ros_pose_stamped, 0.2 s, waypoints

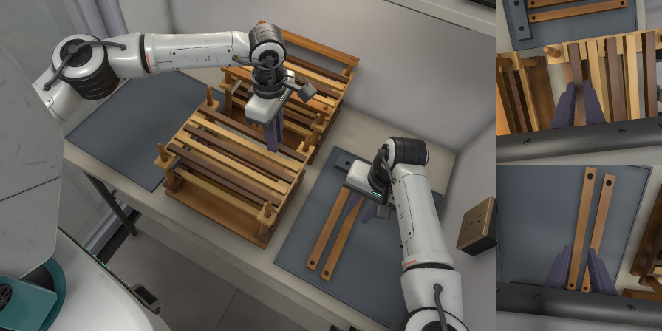R 581 -268 98, 0 0 -100, -13 99 0, 31. L 571 -28 190, 2 -18 -98, -99 -12 0, 15. Base. Camera 156 -225 846, 43 27 -86, 59 -81 4
right_pose: {position: {x: 0.5810, y: -0.2685, z: 0.0984}, orientation: {x: -0.068, y: 0.998, z: 0.001, w: 0.002}}
right_gripper: {position: 0.0308}
left_pose: {position: {x: 0.5708, y: -0.0281, z: 0.1900}, orientation: {x: 0.746, y: -0.660, z: 0.067, w: 0.061}}
left_gripper: {position: 0.0148}
base: {forward: 0.0000, left: 0.0000, turn_left: 0.000}

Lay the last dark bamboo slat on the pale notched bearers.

right_pose: {position: {x: 0.5809, y: -0.2683, z: 0.0985}, orientation: {x: -0.068, y: 0.998, z: 0.001, w: 0.002}}
left_pose: {position: {x: 0.5706, y: -0.0281, z: 0.1873}, orientation: {x: 0.745, y: -0.659, z: 0.077, w: 0.070}}
left_gripper: {position: 0.0000}
base: {forward: -0.0001, left: 0.0000, turn_left: 0.000}
